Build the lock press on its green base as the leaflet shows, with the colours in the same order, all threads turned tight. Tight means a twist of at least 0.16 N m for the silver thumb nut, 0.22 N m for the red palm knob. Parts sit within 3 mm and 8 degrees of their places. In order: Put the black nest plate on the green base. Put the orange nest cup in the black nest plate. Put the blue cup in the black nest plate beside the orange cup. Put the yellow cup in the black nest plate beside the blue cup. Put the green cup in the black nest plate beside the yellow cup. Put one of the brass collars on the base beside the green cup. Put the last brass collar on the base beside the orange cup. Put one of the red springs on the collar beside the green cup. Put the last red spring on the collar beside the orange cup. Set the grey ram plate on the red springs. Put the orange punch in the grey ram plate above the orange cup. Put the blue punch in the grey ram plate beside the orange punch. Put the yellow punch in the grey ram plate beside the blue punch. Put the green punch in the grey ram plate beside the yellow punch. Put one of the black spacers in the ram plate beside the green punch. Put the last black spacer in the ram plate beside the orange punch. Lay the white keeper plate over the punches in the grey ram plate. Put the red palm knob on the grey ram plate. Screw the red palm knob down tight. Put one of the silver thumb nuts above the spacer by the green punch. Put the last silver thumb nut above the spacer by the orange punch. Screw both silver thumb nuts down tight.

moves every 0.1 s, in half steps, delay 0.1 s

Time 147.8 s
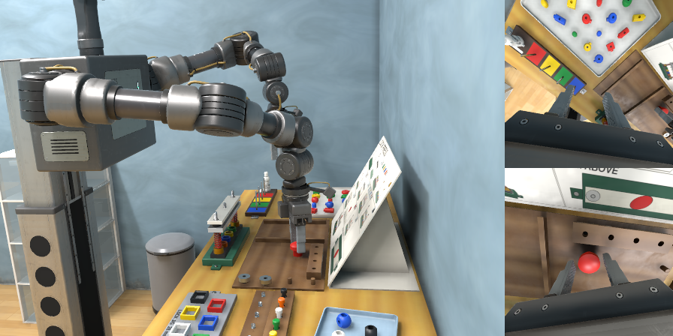C514 R522621531500600500517500401051e482526493 L515583619500600500534500406054e494493671

hold
R500500500500500500460
R500500500500498500460
R500500500500498500460
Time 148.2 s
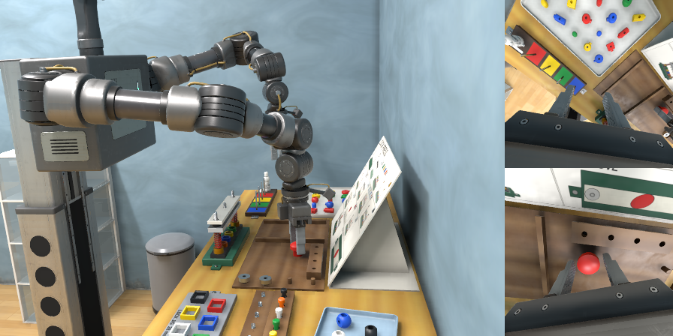C514 R522621531500600500517500401051e482527493 L515583619500600500534500406054e494493671

R500500500500500500462
hold
hold
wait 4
R498486500
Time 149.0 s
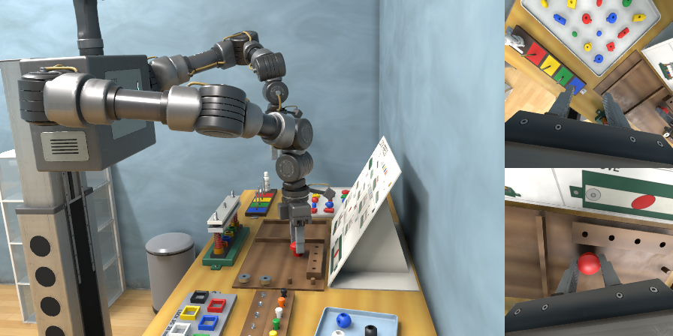C514 R522621531500600500518500402036e482527493 L515583619500600500534500406054e494493671

R496472502500494500500
R484460505500474500500
R469456512500450500500e503454486
R459460518500432500500
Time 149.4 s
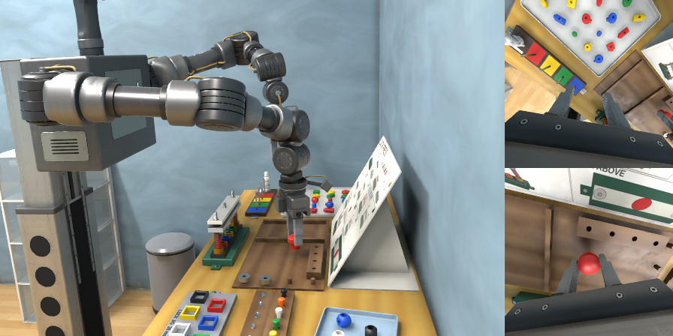C514 R520615532500600500530500405036e482523491 L515583619500600500534500406054e494493671

R453462521500422502500
R449466523500418502500
R449466523500416500500
R449466521500416500500
